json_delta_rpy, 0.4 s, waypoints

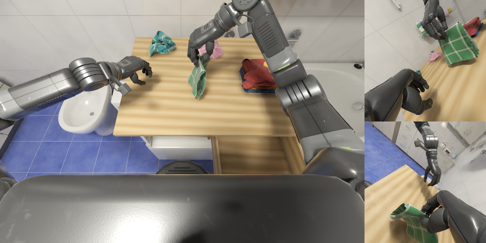R 494 -61 988, 0 0 -100, -1 100 0, 0, tips 16 37 123, 21 51 125, 4 52 125, -13 47 122, -27 49 110. L 480 152 922, 28 -20 -94, -78 53 -34, 24, tips 15 -27 125, 21 -66 126, 4 -66 125, -12 -67 121, -28 -69 109. Base. Head 0 62. Camera 79 1 1351, 43 0 -91, 0 -100 0

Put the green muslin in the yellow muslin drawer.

{"right": {"position": {"x": -99.9, "y": -117.0, "z": -4.0}, "rotation": {"roll": 0.0, "pitch": 0.1, "yaw": 0.0}, "thumb": {"thumb_x": -0.1, "thumb_y": 8.5, "thumb_z": -2.8}, "index": {"index_x": -0.5, "index_y": -5.0, "index_z": -2.0}, "middle": {"middle_x": 0.3, "middle_y": -1.4, "middle_z": -0.8}, "ring": {"ring_x": 0.1, "ring_y": -0.4, "ring_z": -0.2}, "little": {"little_x": -0.1, "little_y": -0.1, "little_z": 0.0}}, "left": {"position": {"x": -0.1, "y": -0.3, "z": 0.1}, "thumb": {"thumb_x": -0.2, "thumb_y": 0.4, "thumb_z": 0.5}, "index": {"index_x": 0.1, "index_y": -0.3, "index_z": 0.1}, "middle": {"middle_x": 0.0, "middle_y": 0.1, "middle_z": 0.0}, "little": {"little_x": 0.1, "little_y": -0.1, "little_z": 0.0}}}
